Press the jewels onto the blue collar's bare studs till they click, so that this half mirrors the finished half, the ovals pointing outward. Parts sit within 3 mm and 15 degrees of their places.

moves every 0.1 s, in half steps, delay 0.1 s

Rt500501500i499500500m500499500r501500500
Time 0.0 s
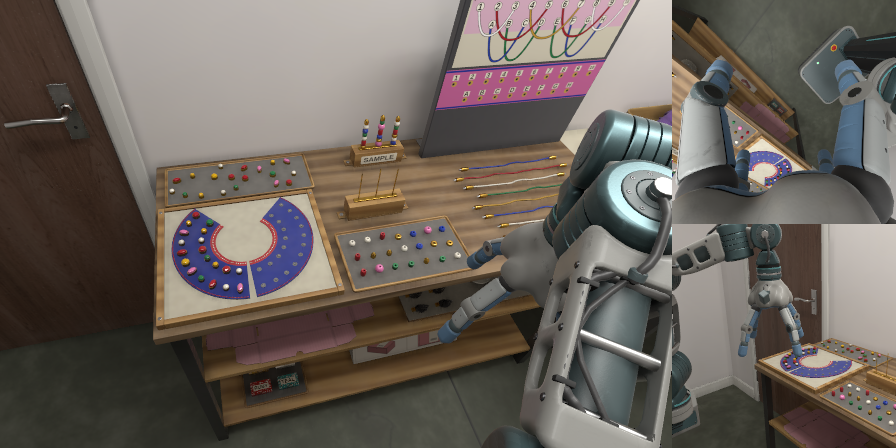C547 R566613321500600500404500470160t500407658i593500658m500593658r407500658e538569259

R512498488t500512500i488500500m500488500r512500500
R532496469
R535494466t500511500i489500500m500489500r511500500
Rt500510499i490500499m500490499r510500499
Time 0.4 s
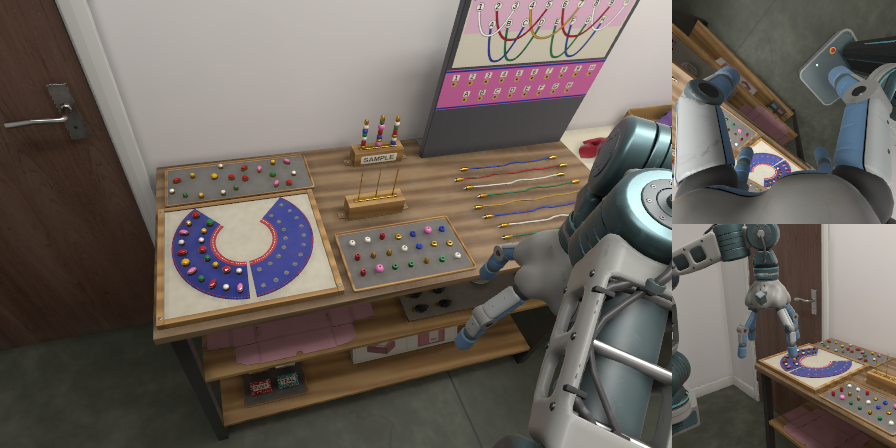C547 R570612317500600500404500470146t500418658i583500658m500583658r417500658e538569257

R503500496t500511500i489500500m500490500r510500500
Rt500511500i489500500m500489500r511500500
Rt500512500i489500500m500489500r511500500
Rt500511500i489500500m500489500r511500500
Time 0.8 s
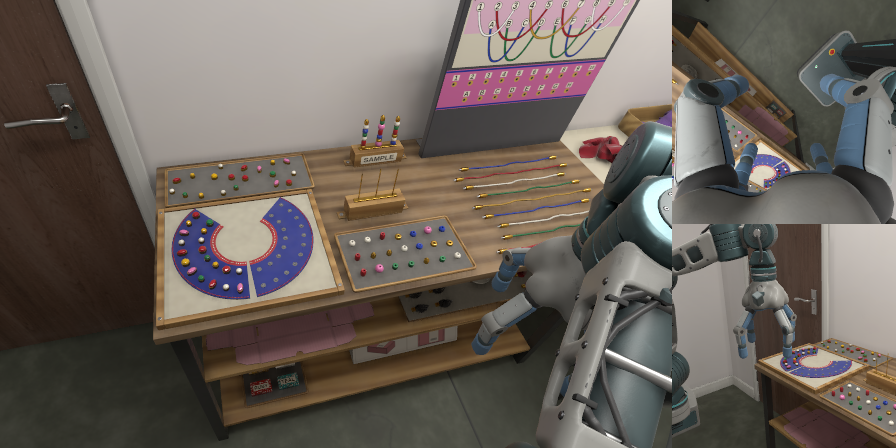C547 R572612316500600500405500470123t500430658i571500658m500572658r428500658e538569256

R500500500500506500500t500511500i489500500m500489500r511500500
R502498495500516500500t500512500i489500500m500489500r511500500
R504498489500530500500t500512500i489500500m500489500r511500500
R506496484500546500500t500512500i489500500m500489500r511500500
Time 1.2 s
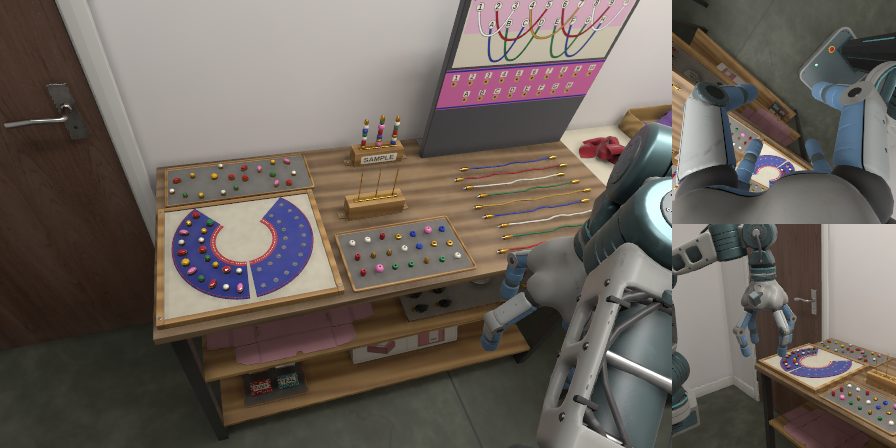C547 R572612315500600500402500478096t500445658i559500658m500559658r441500658e538569256

R508496480500558500500t500512500i488500500m500488500r512500500
R508494476500570500500t500512500i488500500m500488500r512500500
R508494474500580500500t500513500i487500500m500487500r513500500
R507494472500586500500t500513500i487500500m500487500r513500500
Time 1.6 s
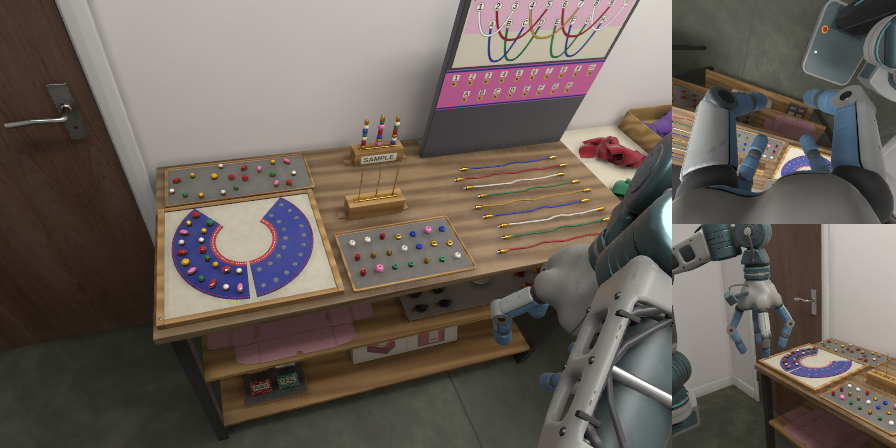C547 R574611311500600500403500524068t500459658i546500658m500546658r454500658e536569254

R508496470500590500500t500513500i487500500m500487500r513500500
R507496468500594500500t500513500i487500500m500487500r513500500
R505496469500594500500t500506499i487500499m500487499r513500499
R501496471498590501500t500506499i488500499m500488499r512500499
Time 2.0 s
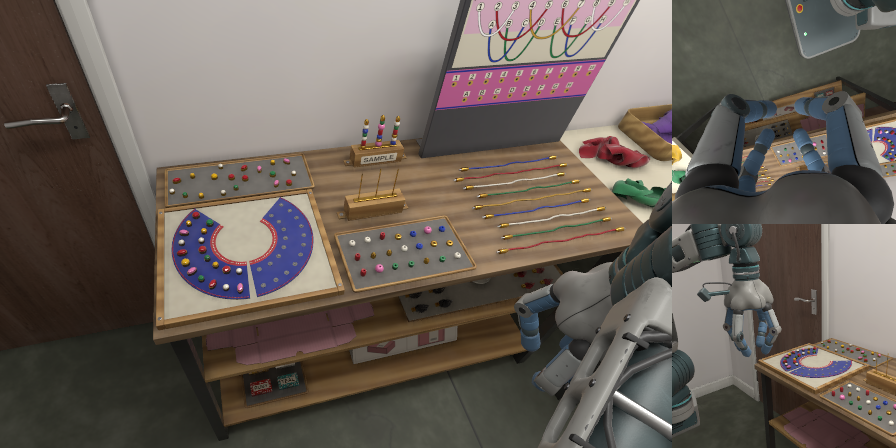C547 R575610304500600501439500579037t500475658i531500658m500531658r469500658e533569251

R500496473498582501500t500506498i492500497m500492497r508500497
R500498476500574500500t500501500i499500500m500499500r501500500e488502493
R499498480500564500500t500503499i494500498m500494498r506500498e489502492
R499498483500552500500t500499501i502500501m500502501r498500501e491502495
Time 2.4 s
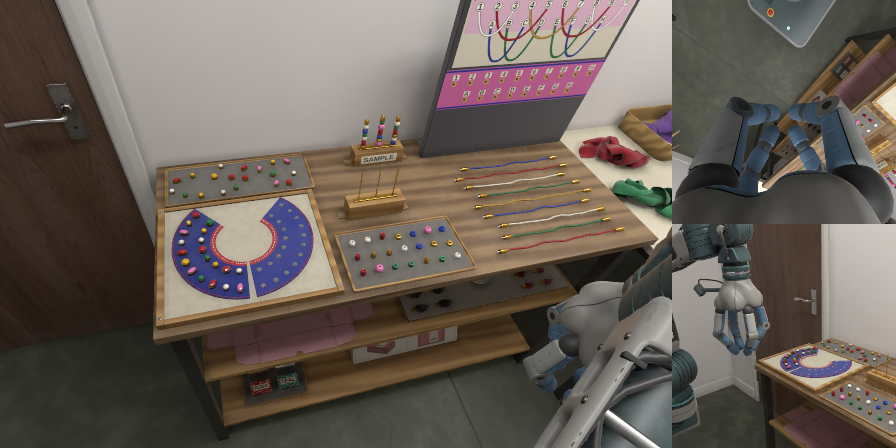C547 R575610299500600500494500600024t500480657i522500656m500522656r478500656e529569250

R499500489498538501500t500503499i496500498m500496498r504500498e493500499
R499500494500524500500t500499501i501500501m500501501r499500501
R501500497500510500500t500503498i495500498m500495498r505500498
R499500498t500507497i488500495m500488495r512500495
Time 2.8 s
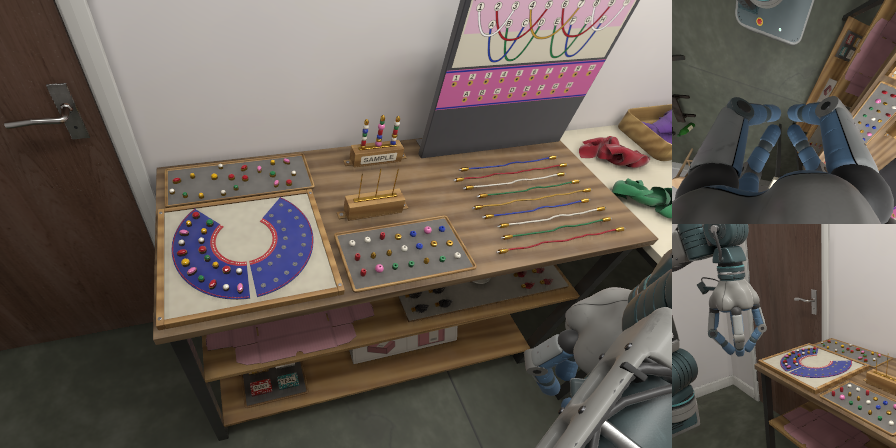C547 R575610297500600500519500598021t500481657i520500656m500520656r480500656e527570249

Rt500511495i483500492m500483492r517500492
Rt500508496i488500494m500488494r512500494
Rt500493504i509500505m500509505r491500505
B500500504
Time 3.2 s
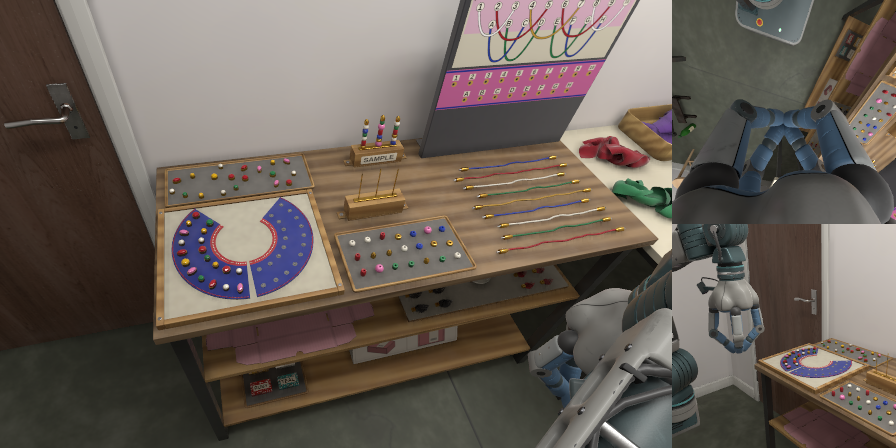C547 R575610296500600500518500598004t500488653i510500652m500511652r489500652e527570249

B500500512
Rt500497501 B500500522
B500500532
R499500503 B500500541
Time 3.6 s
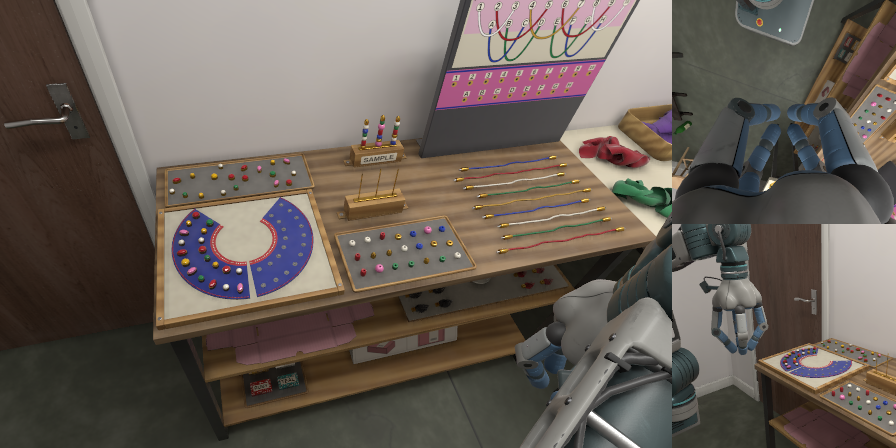C547 R572610300500600500514500599021t500480658i520500657m500520657r480500657e526570250

B500500550
B500500557
B500500563
B500500568
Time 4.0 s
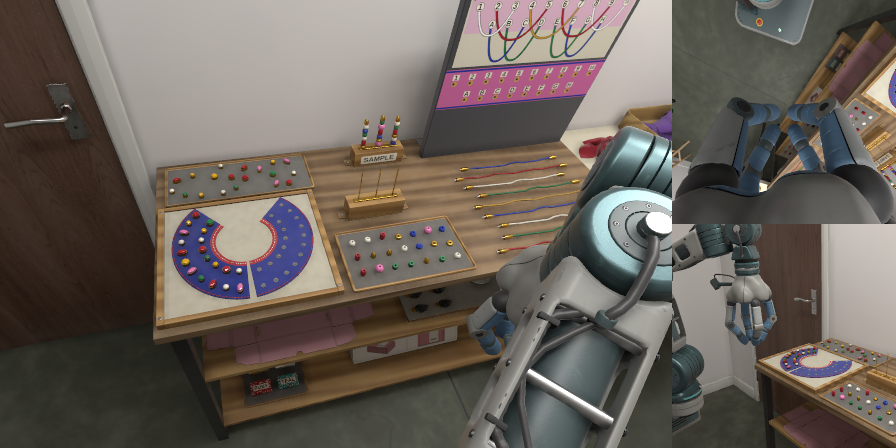C547 R559610311500600500498500600022t500480657i520500657m500520657r480500657e523570254

B500500572
B500500576
B500500578
B500500579
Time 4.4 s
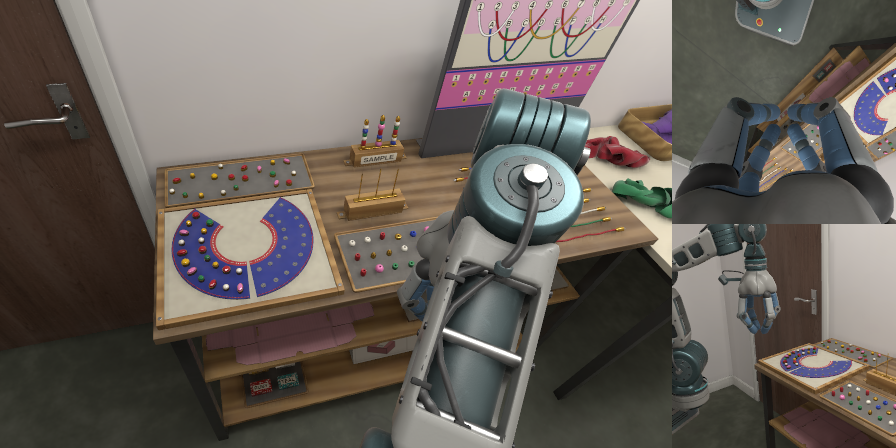C547 R539610322500600500475500597022t500480657i520500657m500520657r480500657e517570258

B500500579
B500500577
B500500574
B500500570
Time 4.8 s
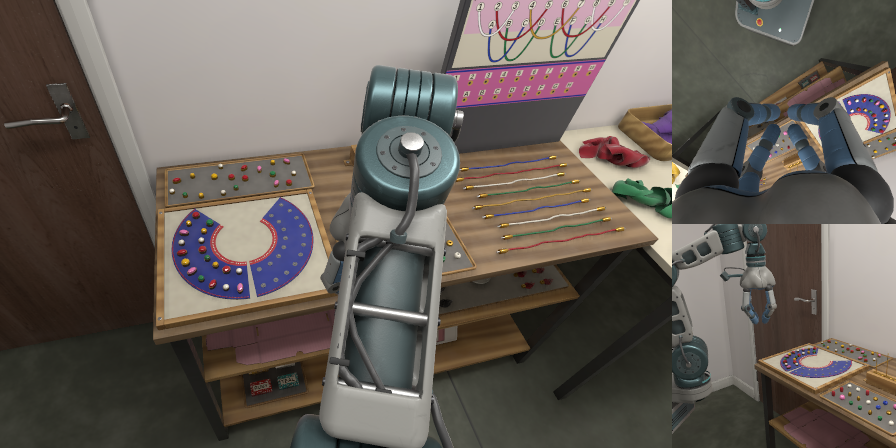C547 R516610329500600500453500588022t500480657i520500657m500520657r480500657e509570261

B500500565
B500500558
B500500551
B500500543
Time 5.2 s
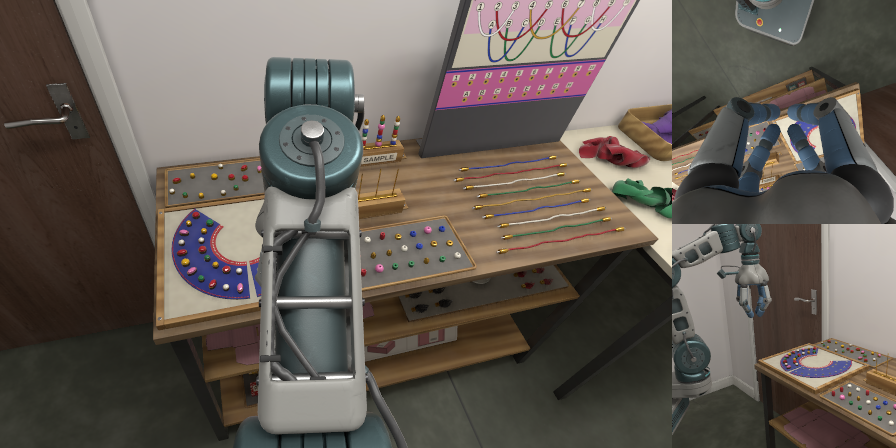C547 R496610330500600500437500577022t500480657i520500657m500520657r480500657e502570263

B500500534
B500500525
B500500515
R502500499 B501500506
